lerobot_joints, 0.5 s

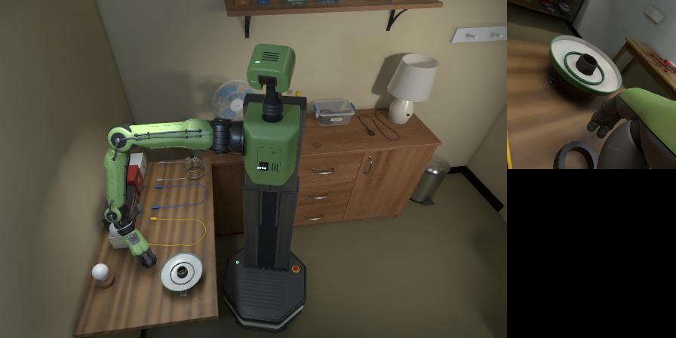R joints -61 95 87 30 53, 303 -462 41, 0 1 -100, 66 75 0, 71, tips 15 3 124, 23 90 126, 6 90 126, -10 40 66. Torso joints 811. Base. Camera 886 45 1120, -72 -9 -68, -13 99 0
{"j1.pos": -61.3, "j2.pos": 94.7, "j3.pos": 87.1, "j4.pos": 30.4, "j5.pos": 53.1, "grip.pos": 74, "thumb_x.pos": 15.0, "thumb_y.pos": 3.4, "thumb_z.pos": 124.2, "index_x.pos": 23.4, "index_y.pos": 89.8, "index_z.pos": 125.7, "middle_x.pos": 6.0, "middle_y.pos": 89.8, "middle_z.pos": 125.6, "ring_x.pos": -9.8, "ring_y.pos": 40.2, "ring_z.pos": 65.7, "t1.pos": 811.0, "forward.pos": 0.0, "left.pos": 0.0, "turn_left.pos": 0.0}

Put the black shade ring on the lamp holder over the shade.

{"j1.pos": -58.0, "j2.pos": 87.0, "j3.pos": 92.4, "j4.pos": 15.0, "j5.pos": 62.1, "grip.pos": 62, "thumb_x.pos": 15.0, "thumb_y.pos": 8.8, "thumb_z.pos": 124.4, "index_x.pos": 23.4, "index_y.pos": 87.1, "index_z.pos": 125.7, "middle_x.pos": 6.0, "middle_y.pos": 87.0, "middle_z.pos": 125.6, "ring_x.pos": -9.8, "ring_y.pos": 40.2, "ring_z.pos": 66.7, "t1.pos": 811.0, "forward.pos": 0.1, "left.pos": 0.0, "turn_left.pos": 0.0}
